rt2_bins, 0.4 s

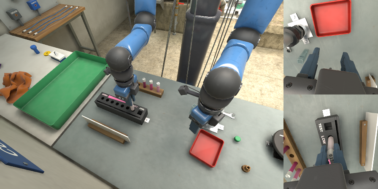R 483 -101 133, 0 0 -100, 100 8 0, 15. L 459 183 140, 0 0 -100, 92 -39 0, 50. Base. Camera 732 153 624, -48 -37 -79, -51 86 -9

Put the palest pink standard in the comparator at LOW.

0 128 128 123 128 128 128 224 128 128 128 128 128 128 118 128 128 128
